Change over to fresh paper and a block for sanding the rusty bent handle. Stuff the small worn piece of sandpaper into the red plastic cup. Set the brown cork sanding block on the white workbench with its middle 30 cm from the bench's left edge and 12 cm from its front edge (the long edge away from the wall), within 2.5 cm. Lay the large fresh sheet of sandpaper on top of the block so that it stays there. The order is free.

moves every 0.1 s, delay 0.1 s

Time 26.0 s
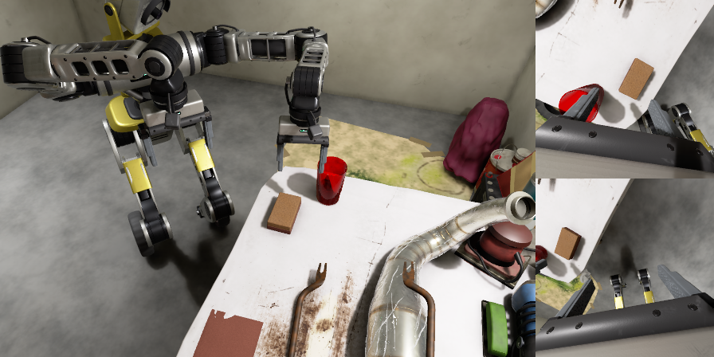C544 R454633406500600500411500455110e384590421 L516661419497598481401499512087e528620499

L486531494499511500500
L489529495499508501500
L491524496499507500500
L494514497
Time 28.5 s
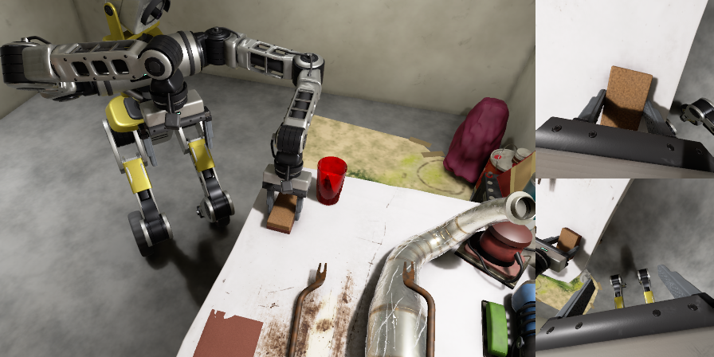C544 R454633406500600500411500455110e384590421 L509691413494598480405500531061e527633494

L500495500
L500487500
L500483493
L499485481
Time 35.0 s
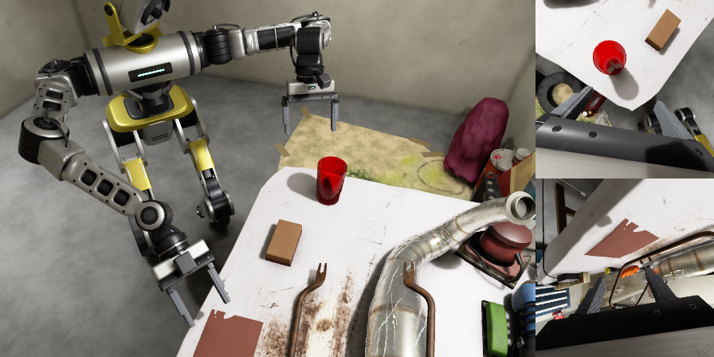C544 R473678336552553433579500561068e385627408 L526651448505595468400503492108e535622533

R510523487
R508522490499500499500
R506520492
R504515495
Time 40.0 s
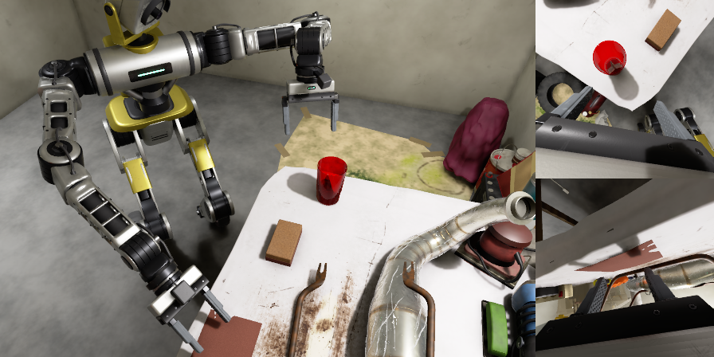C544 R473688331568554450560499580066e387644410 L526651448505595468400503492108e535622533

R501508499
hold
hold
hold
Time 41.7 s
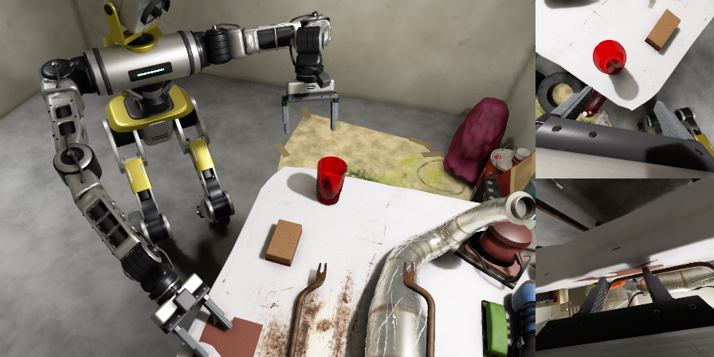C544 R474691331570551450559500581061e391648412 L526651448505595468400503492108e535622533

R497517502502500503494
hold
R496518502502500503492
hold
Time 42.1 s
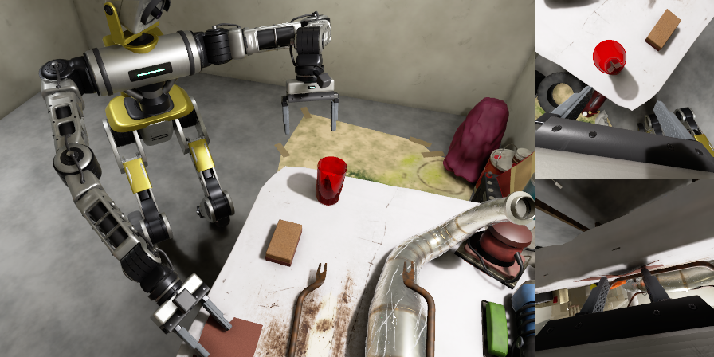C544 R474691331570550449559500581051e390648412 L526651448505595468400503492108e535622533

R496518502502500504492
hold
R496518503503500504492
R495519503
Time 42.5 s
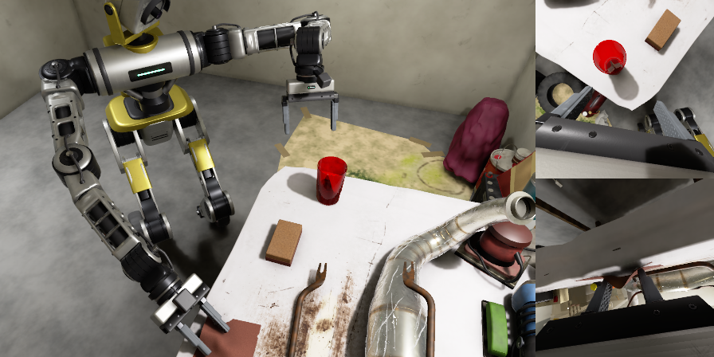C544 R474691331570550449559500581039e390648412 L526651448505595468400503492108e535622533

R495519503502500504493
hold
R495518503503499504493
hold
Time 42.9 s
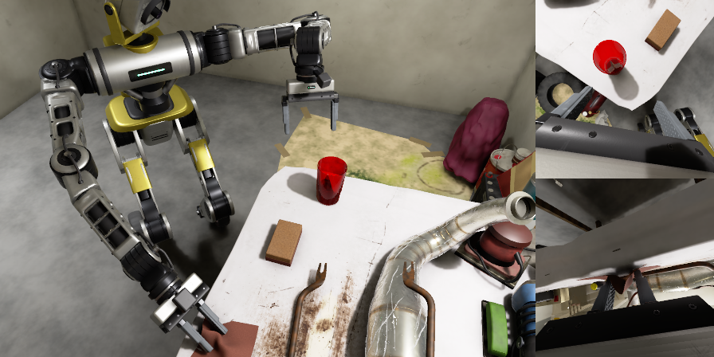C544 R474691331570550449559501581027e389648411 L526651448505595468400503492108e535622533

R495519502503500504493
hold
hold
R496518503
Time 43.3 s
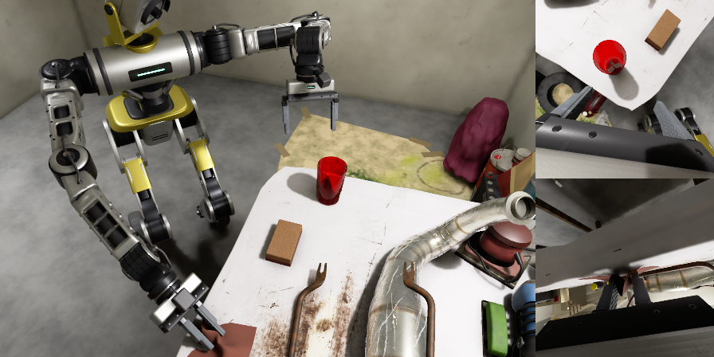C544 R474691331570550449559501581023e388648411 L526651448505595468400503492108e535622533

hold
hold
R495499503502500502500
R494481505501500501500
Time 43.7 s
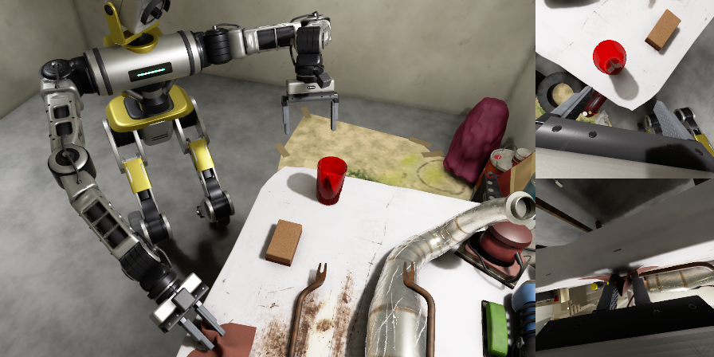C544 R474691331570550449559501581023e386647410 L526651448505595468400503492108e535622533

R496466507500499500500
R500463512
R508472523501498501500
R516480535501497501500
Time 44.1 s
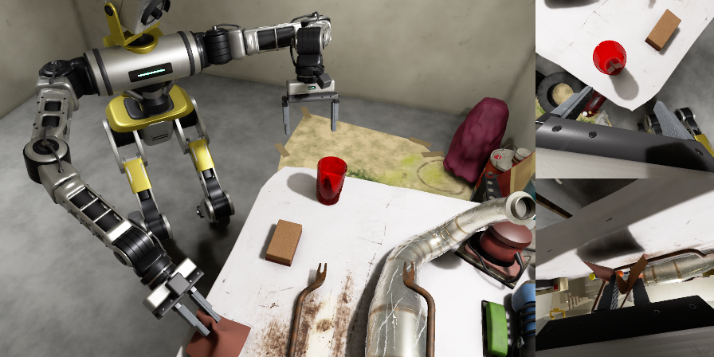C544 R473678335570550450558501582022e378632406 L526651448505595468400503492108e535622533

R521488542501496501500
R523493544501496501500
R524496545501496501500
R524496544501496500500
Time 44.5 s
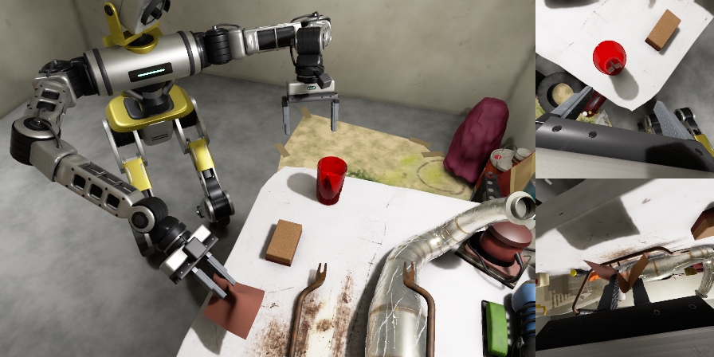C544 R482673354572552454553501585022e380623407 L526651448505595468400503492108e535622533

R524495544501496500500
R524496544501496501500e512496504
R524497543501496501500
R522499541501497500500
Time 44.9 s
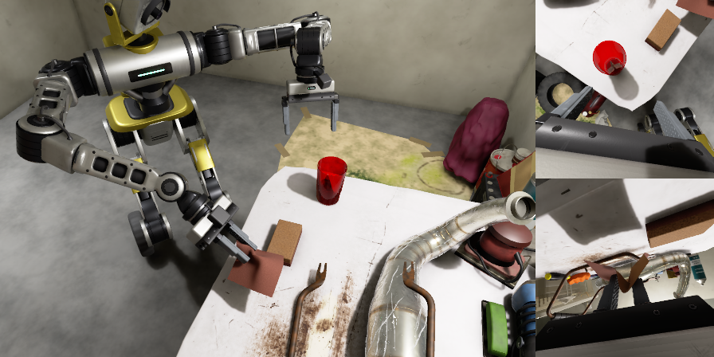C544 R493671373574553459548501588022e384622408 L526651448505595469400503492108e535622533

R519502538501498500500 L500500500
R517503534501498500500
R515503529500498500500e513502505
R512503524
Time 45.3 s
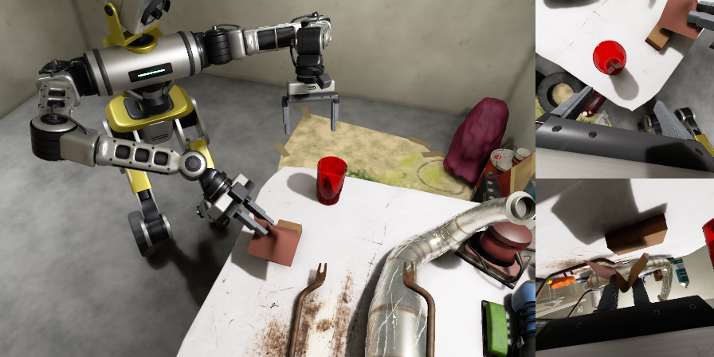C544 R501672389576554463545499589022e390624410 L526651448505595468400503492108e535622533

R507502514500499501500
hold
hold
hold
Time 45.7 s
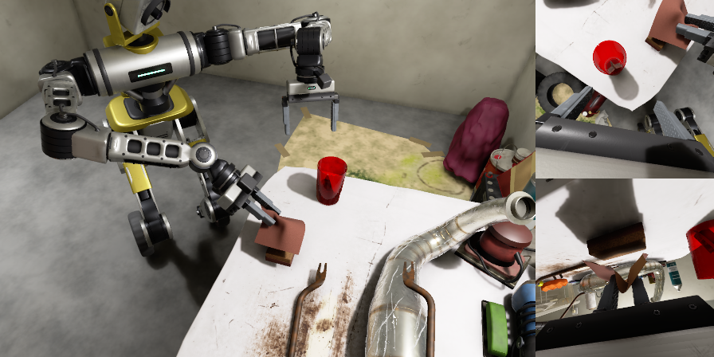C544 R504672394576554463544500590022e392624411 L526651448505595468400503492108e535622533

R500508499
R501516498
R502518499
R502515499
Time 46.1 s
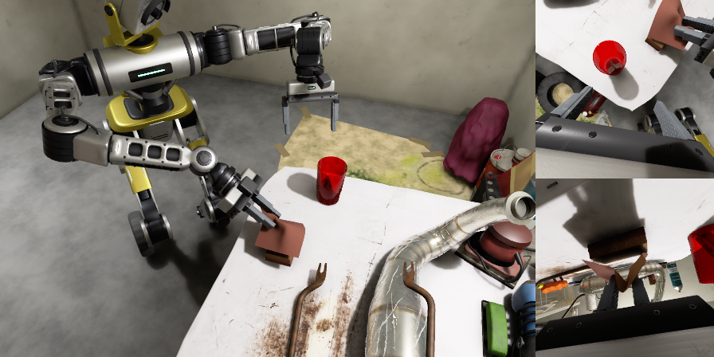C544 R504677393576554463544500590022e393628411 L526651448505595468400503492108e535622533

R501512499
R500509499
R500505500
hold
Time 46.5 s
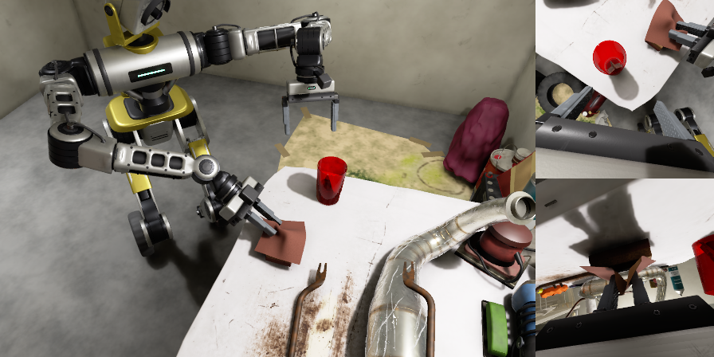C544 R504681393576554463544500590022e393631411 L526651448505595468400503492108e535622533

hold
R500501500
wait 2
R501501500500500500540
R501500501500500500540
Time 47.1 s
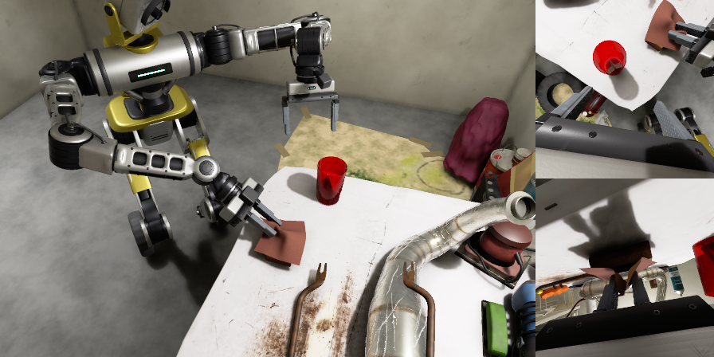C544 R504681393576554463544500590036e394631411 L526651448505595468400503492108e535622533

R501493501500500500529e502491501
R500484500500500500504
R500477500
R498472500500501500519
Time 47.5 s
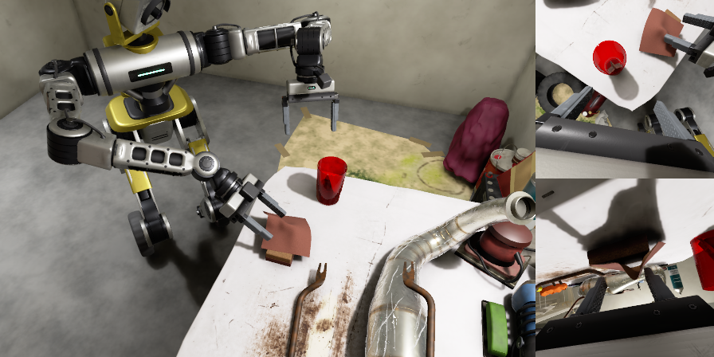C544 R504676393576554463544500590066e393626411 L526651448505595468400503492108e535622533

R491470504
R482472508500500500522
R477479511e477483494
R475486512500500500503e477485495
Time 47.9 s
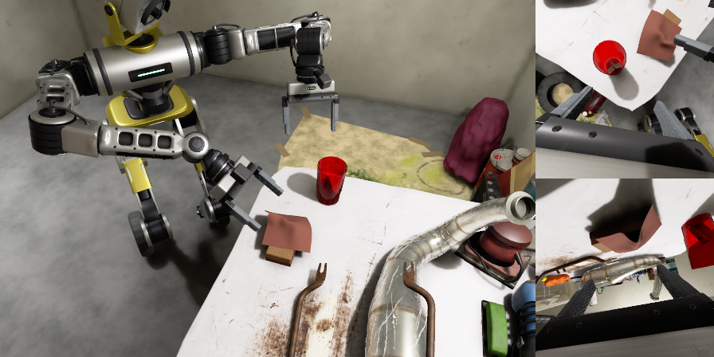C544 R498664396576554463544500590107e386619409 L526651448505595468400503492108e535622533

R477490511
R481491509
R490495506
R497499502
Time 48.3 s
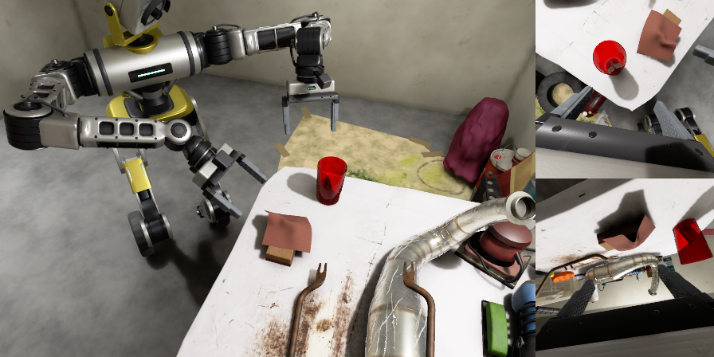C544 R490660400576554463544500590110e379615408 L526651448505595468400503492108e535622533

hold
hold
hold
hold
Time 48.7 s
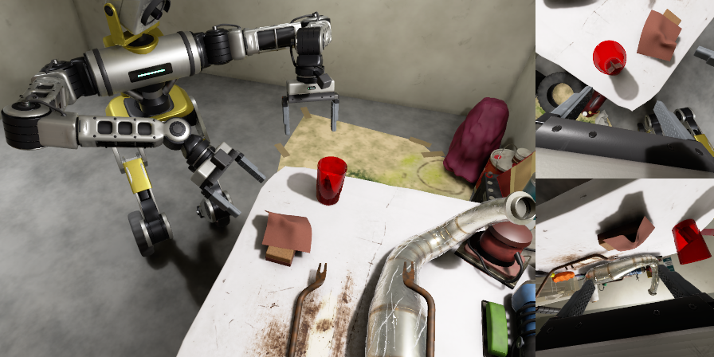C544 R490660400576554463544500590110e379615408 L526651448505595468400503492108e535622533

hold
hold
hold
